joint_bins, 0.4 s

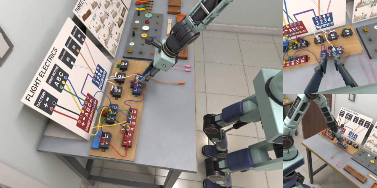R joints 21 28 11 125 -60 -1 46, 541 -83 93, 47 -1 -88, 1 -100 2, 24. Torso joints 357. Base. Camera 478 473 764, 8 -57 -82, -99 -13 -1

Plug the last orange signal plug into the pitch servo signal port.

205 144 222 117 121 189 114 45 129 128 128 128
